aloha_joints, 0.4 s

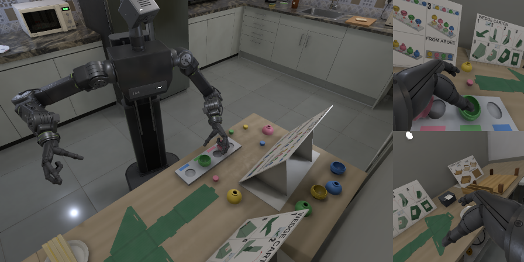R joints -31 73 38 123 56 -42 96, 506 -388 232, 59 60 -53, 71 -70 0, 81, tips 13 -11 103, 20 89 104, 5 90 105, -8 34 56, -18 33 50. L joints 8 34 -17 127 20 -60 86, 519 152 95, 40 -69 -60, -86 -51 1, 77, tips 13 5 105, 20 -84 105, 5 -84 105, -8 -34 54, -18 -33 49. Torso joints 710. Base. Camera 1115 -247 796, -68 35 -65, 46 89 0
[0.137, 0.592, -0.293, 2.208, 0.343, -1.048, 1.509, 0.96, 0.013, 0.005, 0.105, 0.020, -0.084, 0.105, 0.005, -0.084, 0.105, -0.008, -0.034, 0.054, -0.018, -0.033, 0.049, -0.539, 1.266, 0.671, 2.143, 0.981, -0.734, 1.669, 1.00, 0.013, -0.011, 0.103, 0.020, 0.089, 0.104, 0.005, 0.090, 0.105, -0.008, 0.034, 0.056, -0.018, 0.033, 0.050, 0.710, 0.000, 0.000, 0.000]

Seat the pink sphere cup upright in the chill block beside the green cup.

[0.205, 0.897, -0.323, 1.904, 1.129, -0.592, 0.999, 0.97, 0.013, 0.006, 0.105, 0.020, -0.084, 0.105, 0.005, -0.085, 0.105, -0.008, -0.034, 0.055, -0.017, -0.033, 0.049, -0.540, 1.266, 0.672, 2.142, 0.981, -0.735, 1.668, 1.00, 0.013, -0.010, 0.103, 0.020, 0.089, 0.104, 0.005, 0.090, 0.105, -0.008, 0.034, 0.056, -0.018, 0.033, 0.051, 0.710, 0.000, 0.000, 0.000]
